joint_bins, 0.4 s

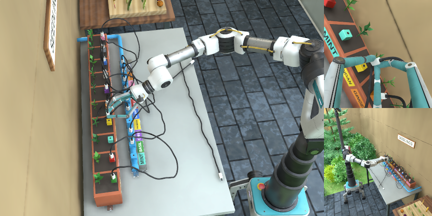R joints 73 37 -76 66 -118 22 -104, 886 -125 978, 84 34 -43, 52 -74 43, 10, tips 0 -12 198, -7 8 193, -11 4 197. Torso joints 360. Base. Camera 652 889 2294, -1 -62 -78, -100 1 0

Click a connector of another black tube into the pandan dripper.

127 127 129 133 117 134 138 64 128 128 128 128 128 128 128 128 128 128 128 128 128
